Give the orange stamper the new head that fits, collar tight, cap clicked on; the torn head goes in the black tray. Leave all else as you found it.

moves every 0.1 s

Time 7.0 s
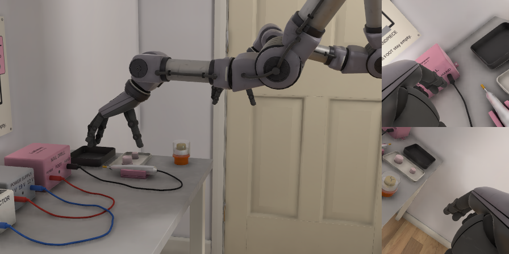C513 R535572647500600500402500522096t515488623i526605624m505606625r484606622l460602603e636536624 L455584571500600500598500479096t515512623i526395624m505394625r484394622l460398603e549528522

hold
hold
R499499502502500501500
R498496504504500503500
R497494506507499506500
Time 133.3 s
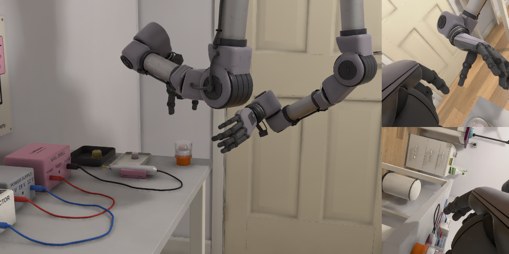C513 R522598621410542484515496401096t515488623i526605624m505607625r484606621l460603603e614542609 L496570614500600500439500421051t515498624i525409626m505457574r489460566l473462559e522543535

hold
hold
hold
hold
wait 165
done
